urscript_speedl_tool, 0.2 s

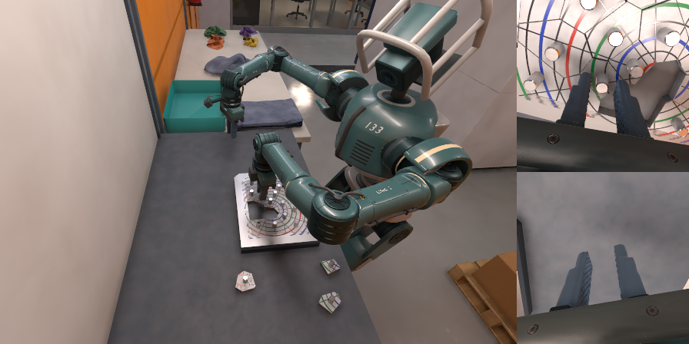R -69 569 840, -1 100 -1, -50 1 87, 26. L 49 631 584, 0 100 0, 26 0 -97, 26. Base. Camera 693, 4 68 74, 100 -6 0

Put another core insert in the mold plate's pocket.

speedl(in_tool([0.000, 0.000, 0.000, 0.00, 0.00, 0.00]), a=5) # right
rq_move(195) # right
speedl(in_tool([0.012, 0.042, -0.119, 0.00, 0.00, 0.00]), a=5) # left
rq_move(195) # left
set_base([0.000, 0.000, 0.00])
